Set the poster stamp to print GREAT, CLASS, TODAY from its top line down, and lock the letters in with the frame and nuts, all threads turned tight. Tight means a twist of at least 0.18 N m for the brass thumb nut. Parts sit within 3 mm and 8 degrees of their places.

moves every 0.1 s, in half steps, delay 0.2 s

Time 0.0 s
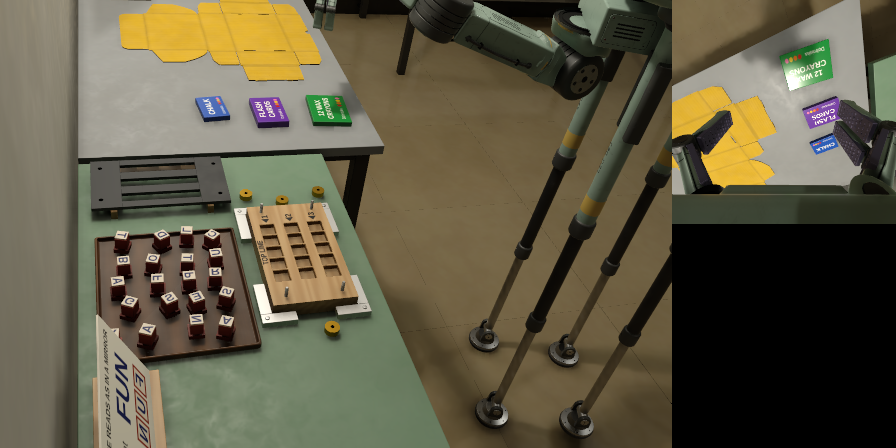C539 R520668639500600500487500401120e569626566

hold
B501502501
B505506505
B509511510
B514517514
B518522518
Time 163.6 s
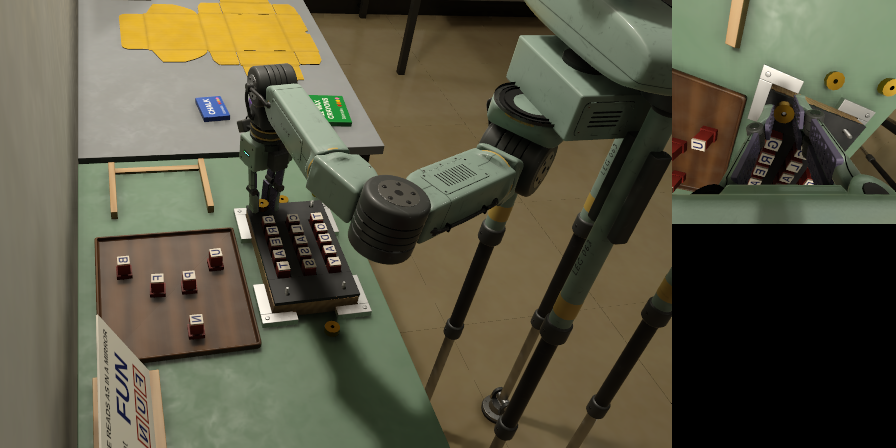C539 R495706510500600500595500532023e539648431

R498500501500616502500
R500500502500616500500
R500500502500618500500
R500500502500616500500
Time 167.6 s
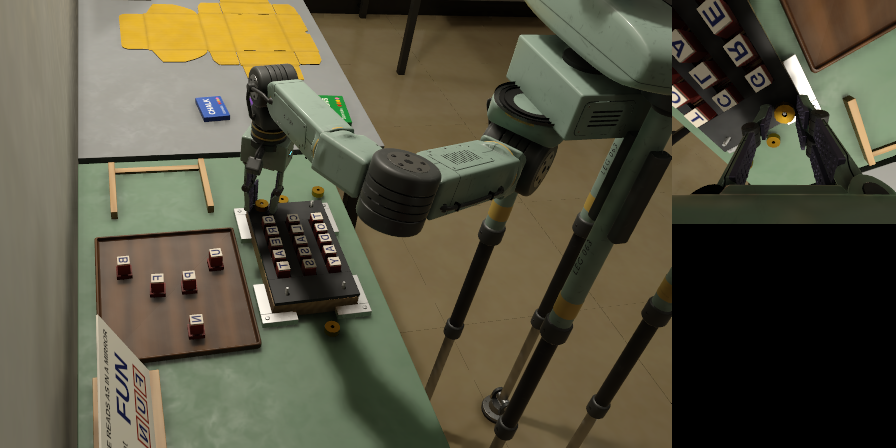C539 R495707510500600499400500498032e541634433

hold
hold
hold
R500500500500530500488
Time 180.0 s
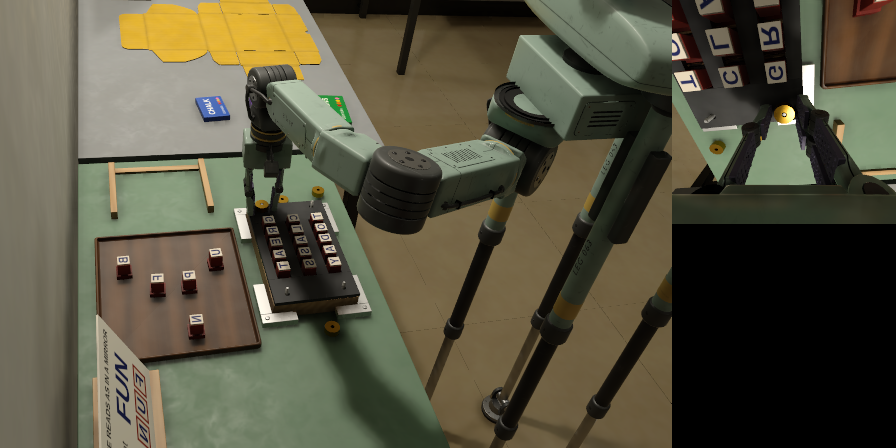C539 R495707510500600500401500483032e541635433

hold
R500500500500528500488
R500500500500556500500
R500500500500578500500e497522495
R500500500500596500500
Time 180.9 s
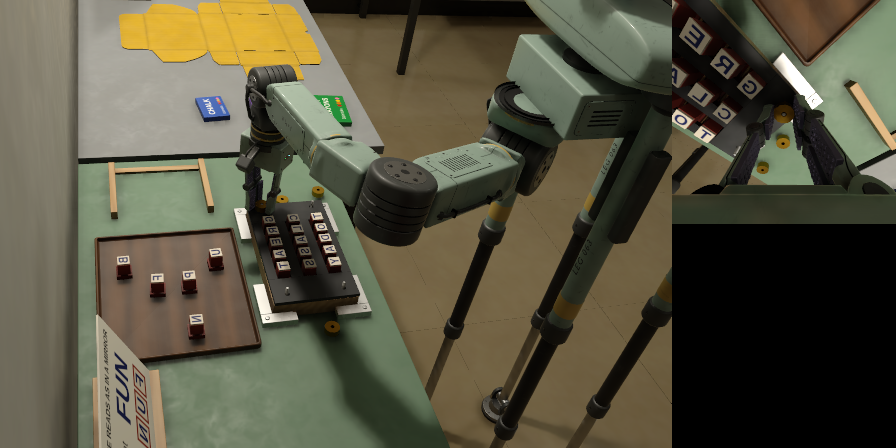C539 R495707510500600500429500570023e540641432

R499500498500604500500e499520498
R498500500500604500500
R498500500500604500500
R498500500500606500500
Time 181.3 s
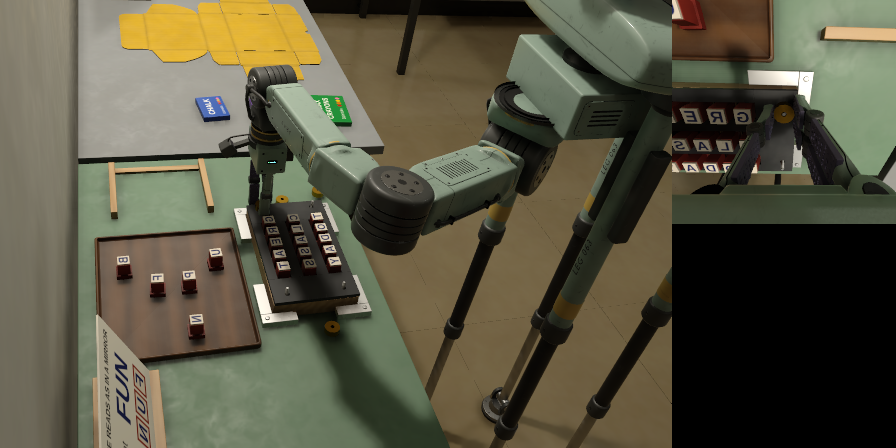C539 R495707510500600500489500599023e539645431

R498500500500606500500
R498500500500606500500
R498500500500604500500e499520498
R498500500500604500500
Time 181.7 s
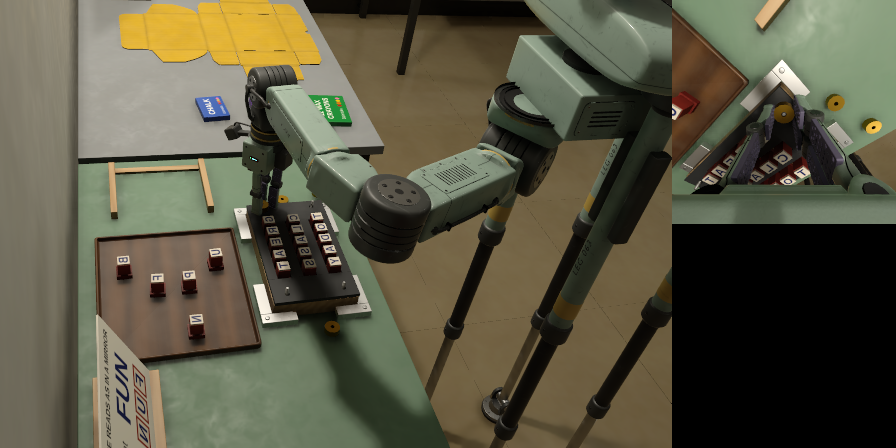C539 R495707510500600500563500577023e539647431

R498500500500592500500
R498500500500580500500
R498500501500558500500
R498500501500544500500
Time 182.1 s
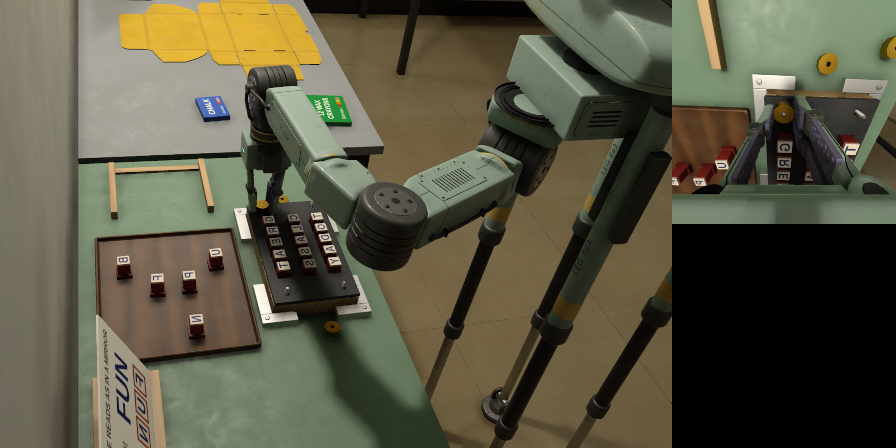C539 R495707510500600500600500509023e539650431

R498500501500538500500
R498500501500536500500
R498500501500536500500
R498500501500536500500
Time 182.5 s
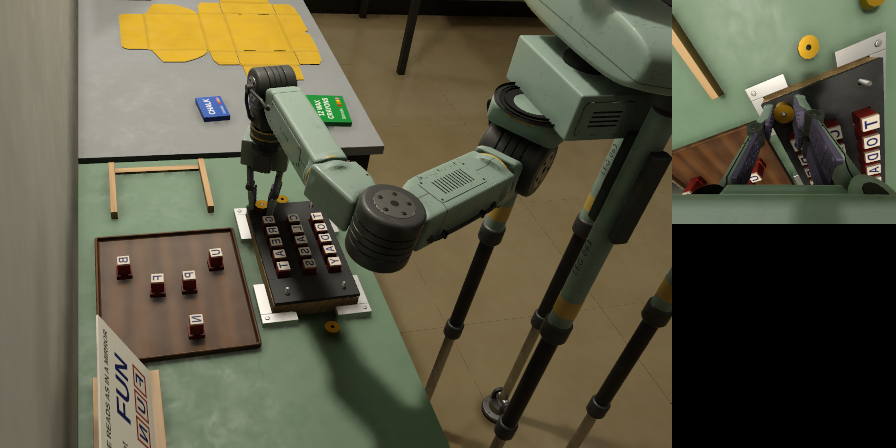C539 R495707510500600500598500479023e538651431

R498500501500528500500
R500500500500488500500
hold
hold
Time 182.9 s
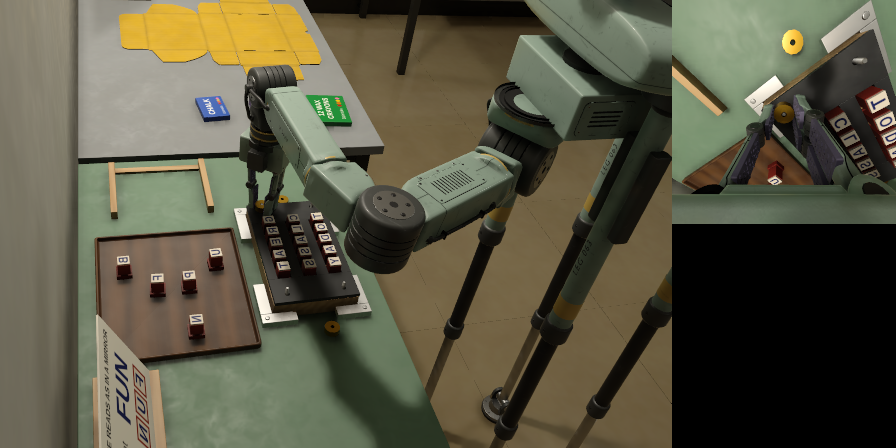C539 R495707510501600500594499467023e538651431

hold
hold
R500500502500506500500
R498500501500514502500
R498500501500518502500
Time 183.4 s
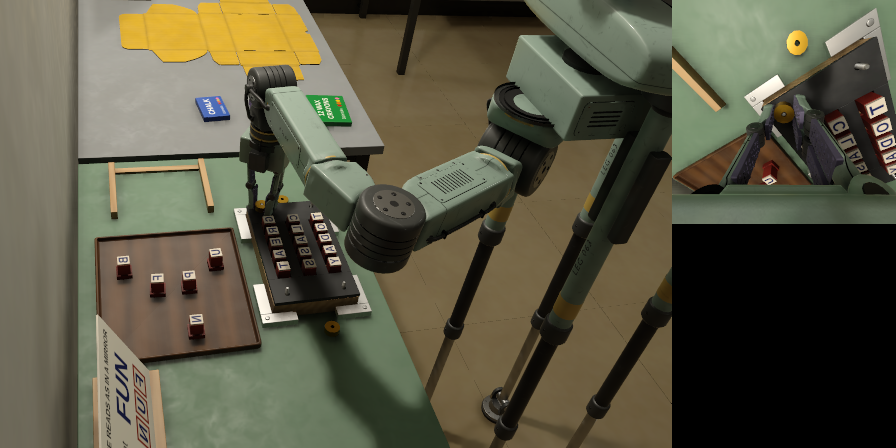C539 R495707510500600500595500468023e538651431

R498500501500514500500
R498500501502508500500
hold
hold
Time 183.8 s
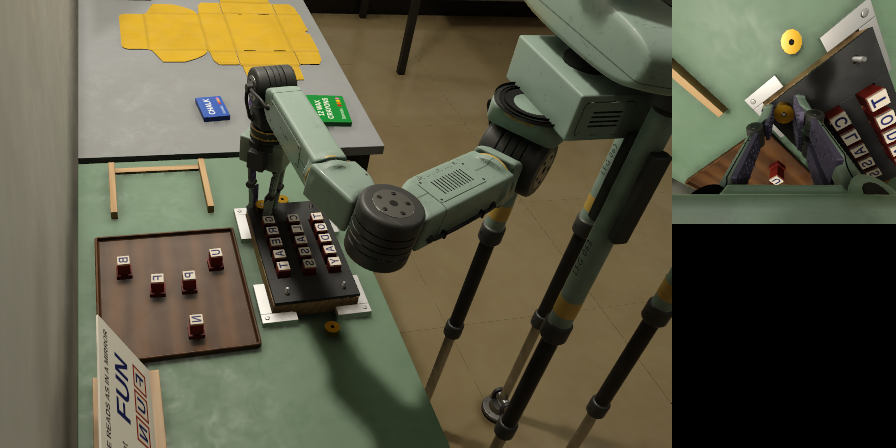C539 R495707510501600500592499461023e538651431

R498500501500502502510
R498500501500502502508
hold
hold
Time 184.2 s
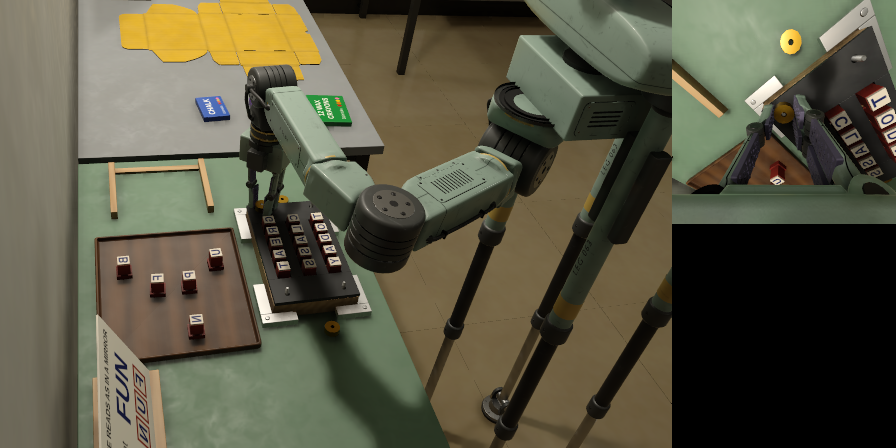C539 R494707510500600500592500460031e538651431

hold
hold
R500488500
R500476500500500500506
R502468500500498500500
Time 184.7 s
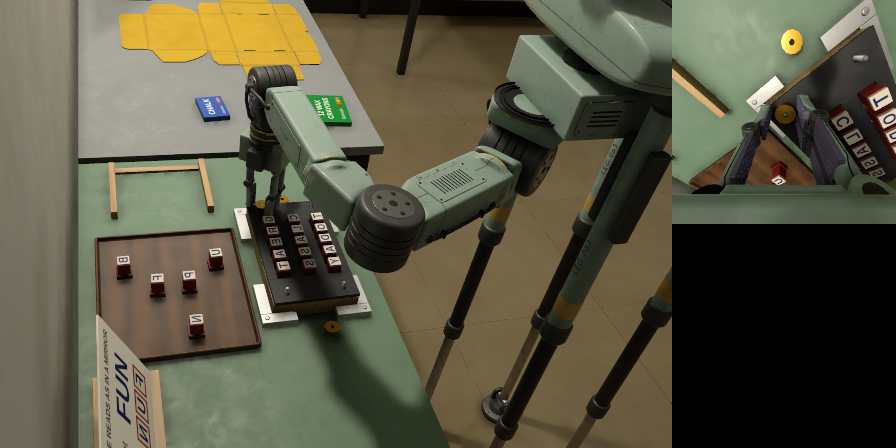C539 R494706510500600500592500460032e538651431

R503470503500494500500
R504480509500478500500
R508492516500462498500
R513498524500440500500
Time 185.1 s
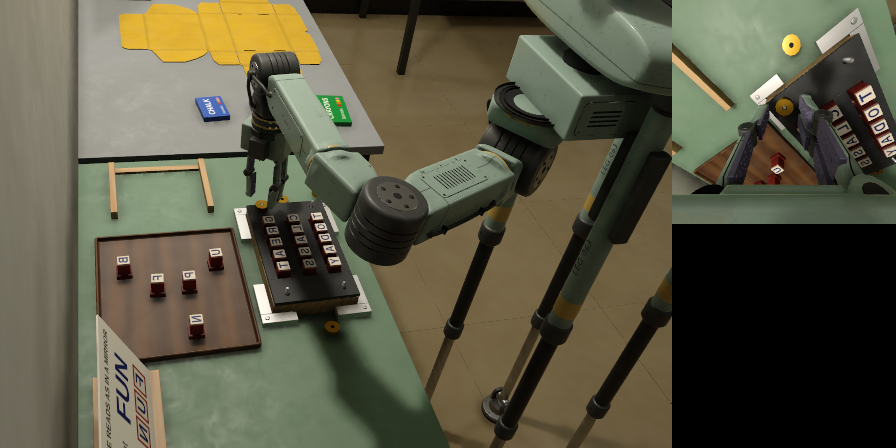C539 R495700511500600500594500467038e538647432

R516500528500426500500
R519500533502416500500
R521500534502414500500e488486518
R519502533500412500500e485486521
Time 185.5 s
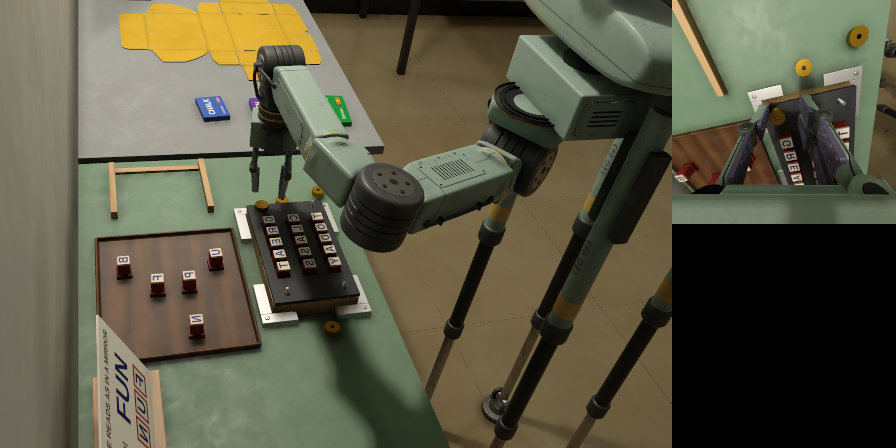C539 R499700518500600500596500527038e536643435

R519506533500414500500
R518518529500424500500
R515530524500434500500
R510536517502452500500
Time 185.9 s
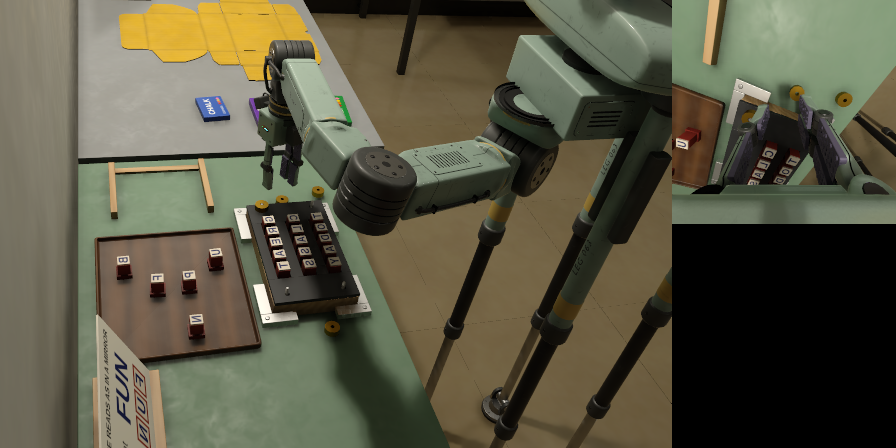C539 R502702524500600499568501573038e533640439

R507536512502468500500
R504528507500484500500
R501518502500494500500
hold
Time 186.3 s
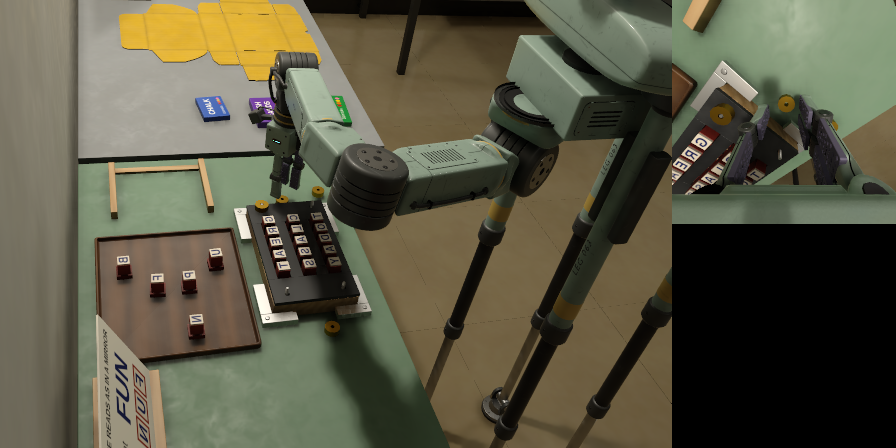C539 R504709527500600500547501588038e531641441

hold
hold
hold
hold
hold
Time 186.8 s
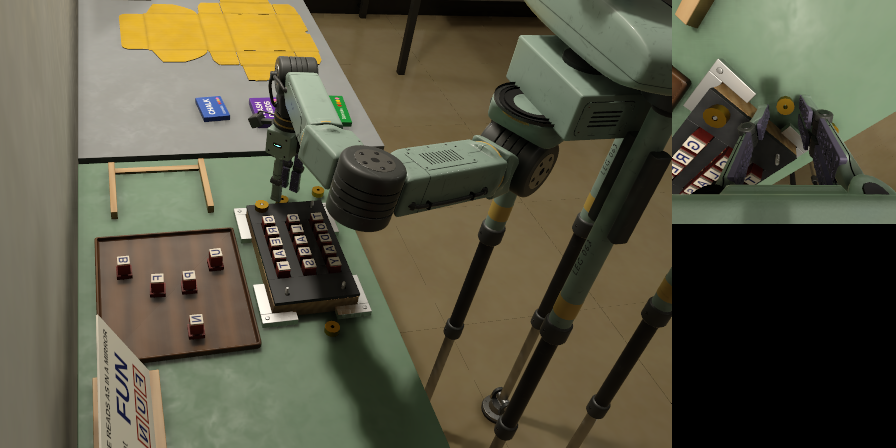C539 R504710527500600500547500588038e531642441

hold
R500508500
R502518500
R502524500
R500524500
R500520500
R500514500
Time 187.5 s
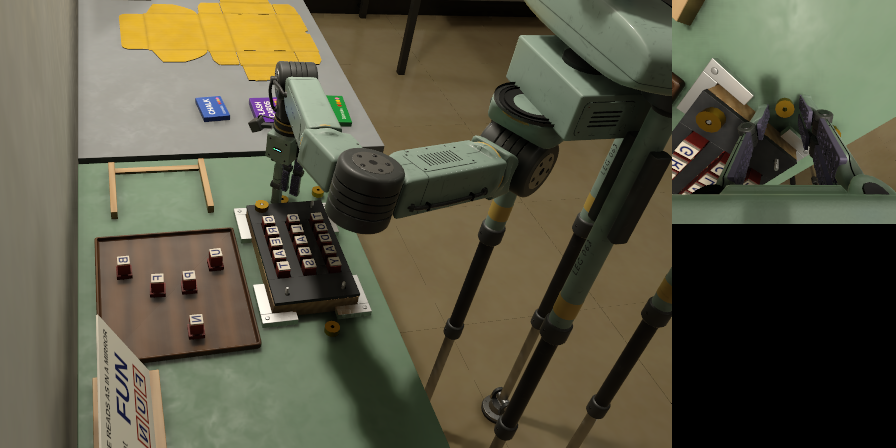C539 R504714527500600500547500588038e530644441

hold
hold
R500500500500500500479
hold
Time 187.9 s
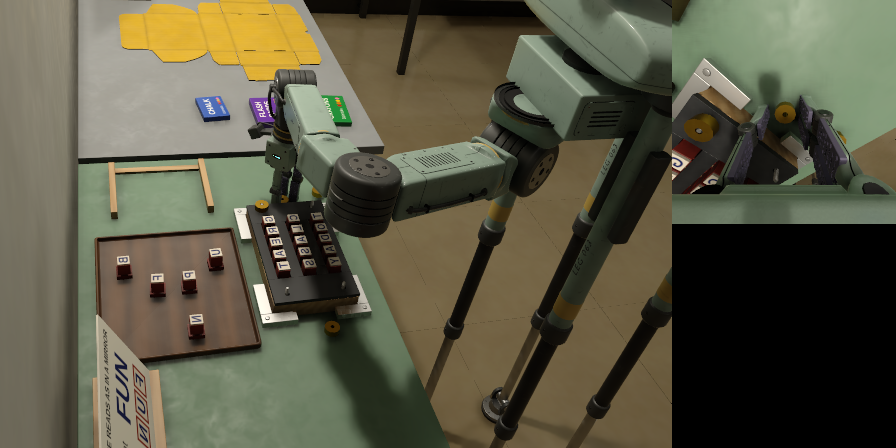C539 R504716527500600500547500588038e530645441

hold
hold
hold
hold
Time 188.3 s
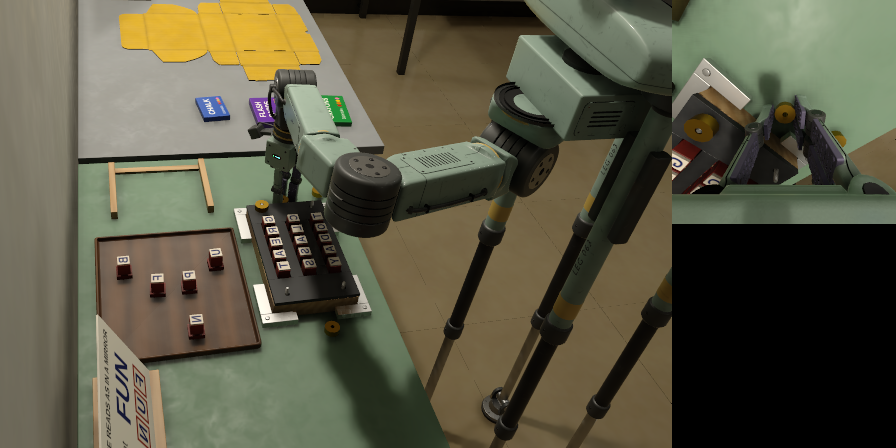C539 R504716527500600500547500588024e530645441

hold
R500500500500500500492
hold
hold
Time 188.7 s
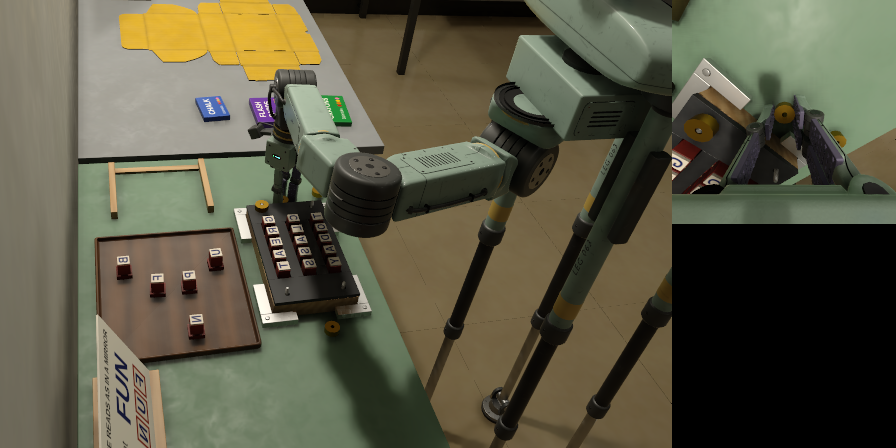C539 R504716527500600500547500588023e530645441

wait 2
R500486500500498500500
R502470500500492500500
R507450498500478500500
R514436495500460500500
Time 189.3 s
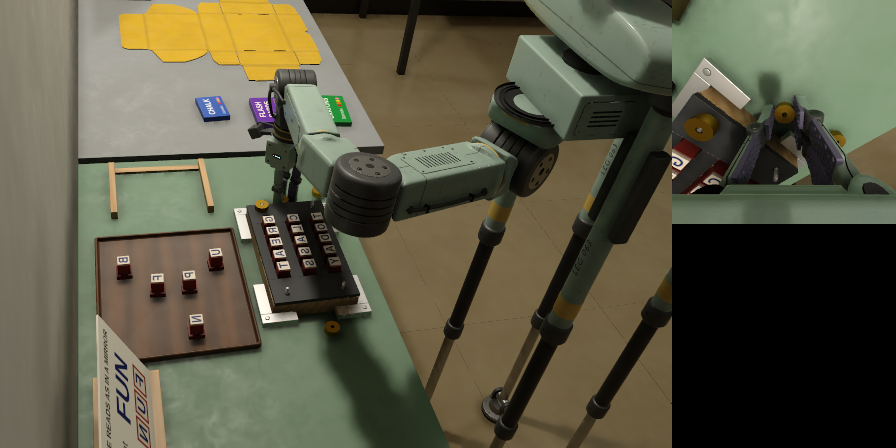C539 R504713527500600500544500590023e531643441

R521440491500440500500
R525454490500424498500
R528474488500414498500
R530488487500408498500e521474489
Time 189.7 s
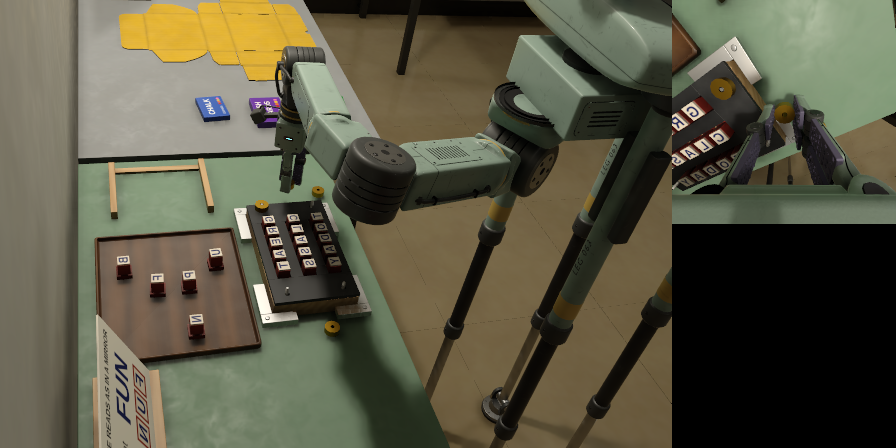C539 R508701525500600500504500600023e535634439

R530498487500410500500
R528500486500410500500
R528500488500412500500e516496485
R528500488500418498500e510514484
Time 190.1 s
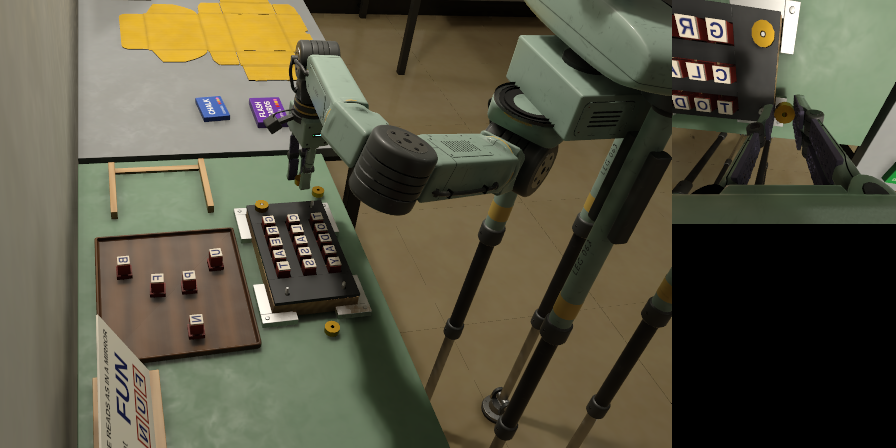C539 R515700523500600500440500580023e540628437

R521504491500434498500
R516506494500450500500
R511506497500468500500
R505502497500484500500
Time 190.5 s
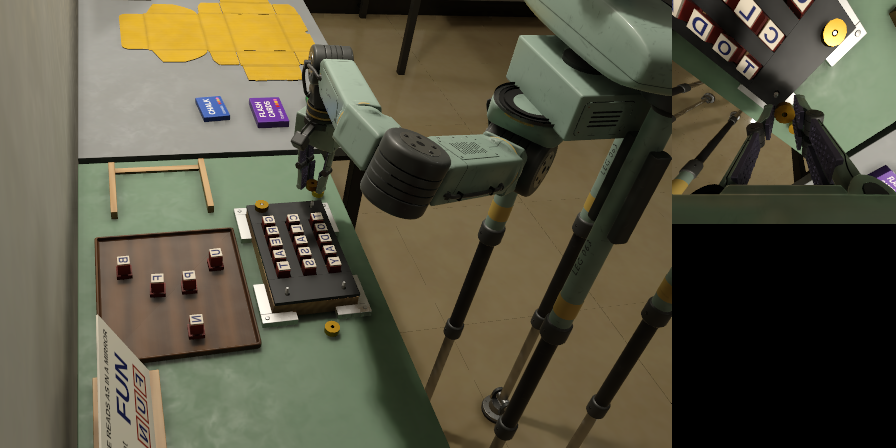C539 R519700521500600500410500544023e542628434

hold
R500500500
R500500500500500500500
hold
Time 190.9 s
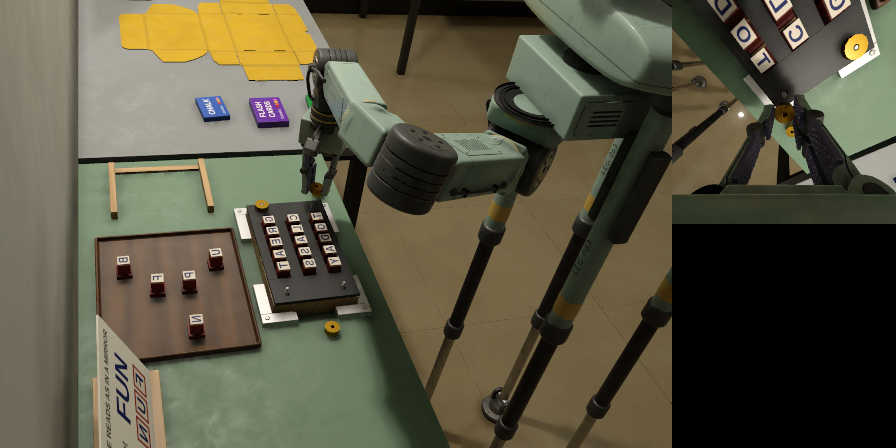C539 R520701520500600500406500534023e543627434

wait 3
R498502493
R495504486
R494506484
R493508486
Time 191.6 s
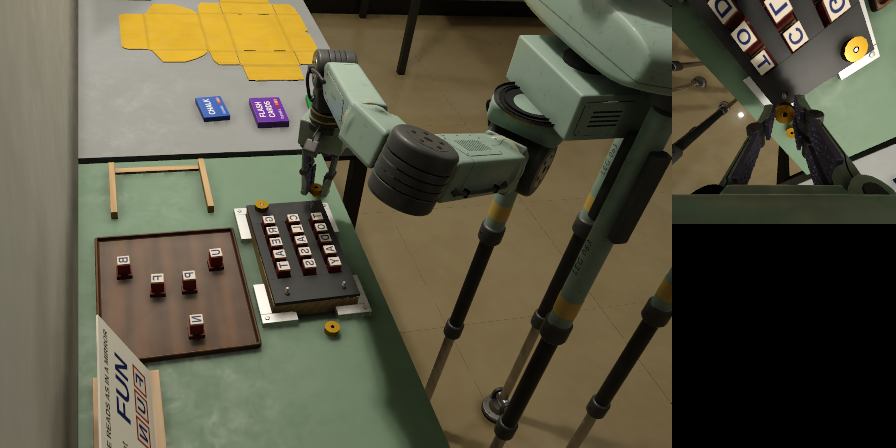C539 R520701518500600500406500534023e544627433

R497508489
R499506494
hold
R500502500
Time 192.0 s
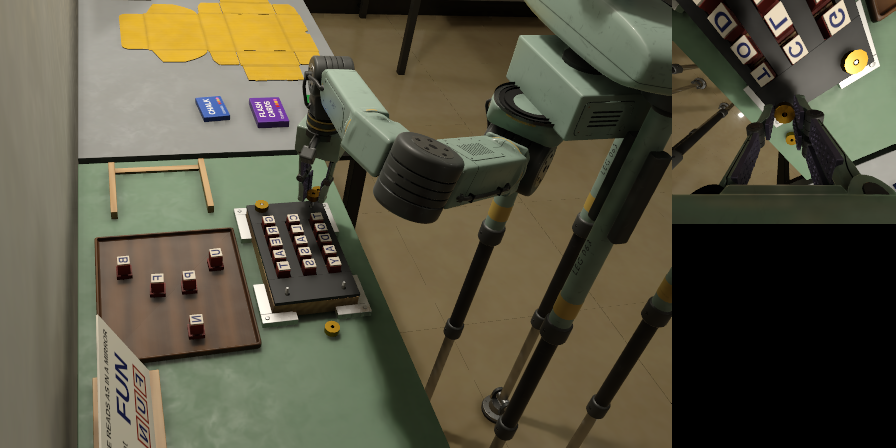C539 R519703516500600500406500534023e545628431

hold
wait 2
R500502502
R500504502
R500506500
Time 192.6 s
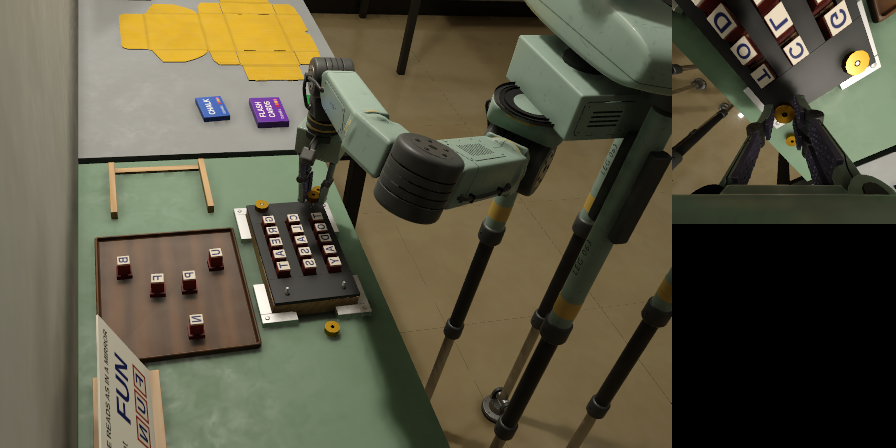C539 R519703517500600500406500534023e545628431

R500506500
R500508500
R500508500
R500508500
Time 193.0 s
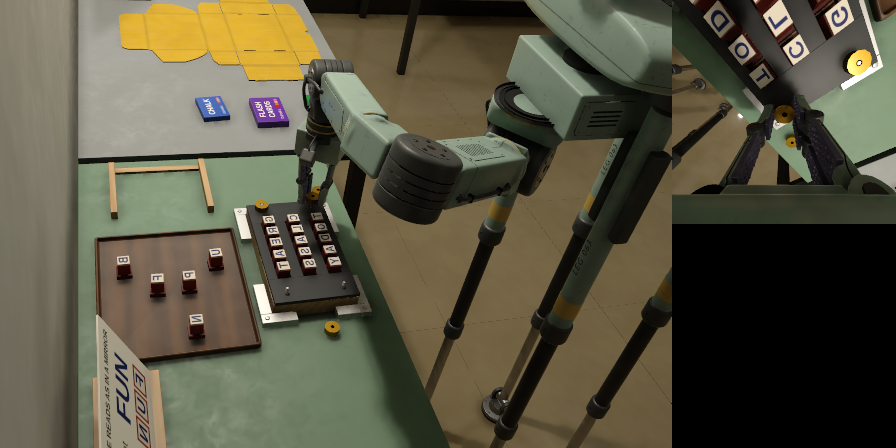C539 R519705517500600500406500534023e545629431

R500508500
hold
R500500500
hold
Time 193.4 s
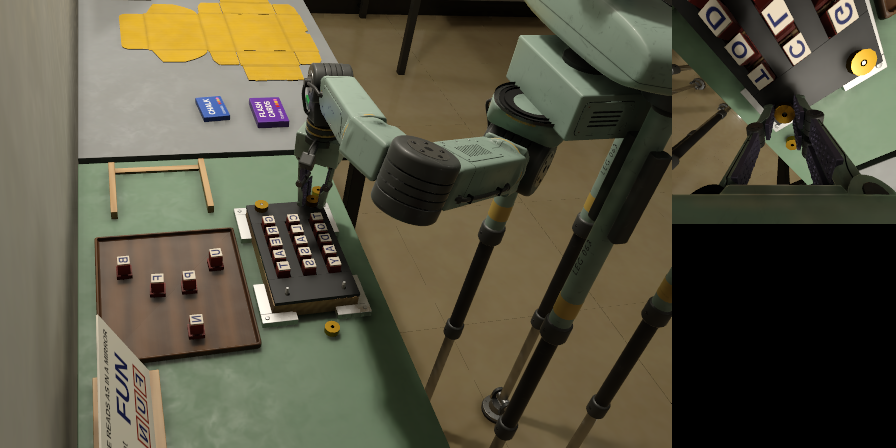C539 R519706517500600500406500534023e545630431

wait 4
R500500500500504500500
R500500500500528500500
R499500498500556500500
R499500498500582500500
R499500498500600500500
